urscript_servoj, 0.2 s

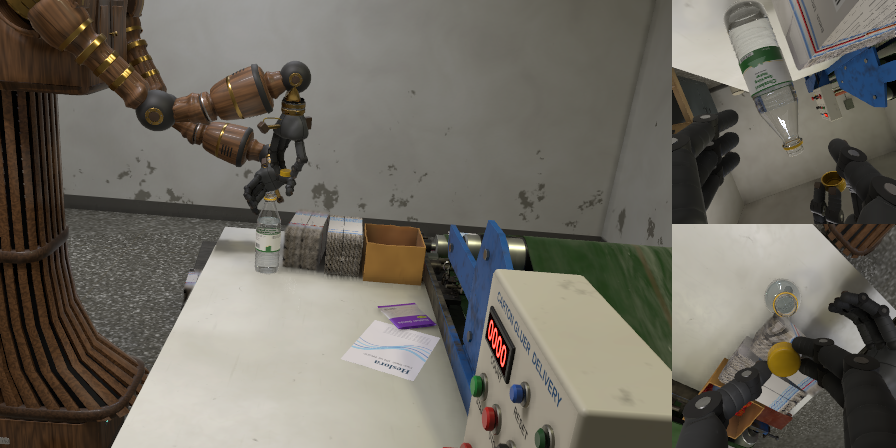R joints 39 -11 73 -4 -113 -126, 641 -129 273, -1 7 -100, -66 75 6, 23, tips 0 -20 145, 23 17 147, 0 21 147, -23 78 145. L joints 24 -8 52 70 -76 144, 593 -69 175, 10 -96 -27, 91 -2 42, 86, tips 0 52 145, 23 -51 147, 0 -51 147, -23 -51 147. Torso joints 898. Camera 728 -1691 662, 3 95 -32, 100 0 8
servoj([0.6833, -0.1870, 1.2818, -0.0764, -1.9733, -2.2037]) # right
rq_move(208) # right
set_thumb([0.000, -0.020, 0.145]) # right
set_index([0.023, 0.017, 0.147]) # right
set_middle([0.000, 0.021, 0.147]) # right
set_ring([-0.023, 0.078, 0.145]) # right
servoj([0.4251, -0.1400, 0.9132, 1.2139, -1.3299, 2.5179]) # left
rq_move(82) # left
set_thumb([0.000, 0.052, 0.145]) # left
set_index([0.023, -0.051, 0.147]) # left
set_middle([0.000, -0.051, 0.147]) # left
set_ring([-0.023, -0.051, 0.147]) # left
set_torso([0.898])

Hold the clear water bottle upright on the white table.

servoj([0.6363, -0.2141, 1.3346, -0.1666, -1.9793, -2.6011]) # right
rq_move(238) # right
set_thumb([0.000, -0.012, 0.142]) # right
set_index([0.023, 0.011, 0.145]) # right
set_middle([0.000, 0.013, 0.145]) # right
servoj([0.4180, -0.1514, 0.8552, 1.2534, -1.2867, 2.7278]) # left
rq_move(81) # left
set_thumb([0.000, 0.053, 0.145]) # left
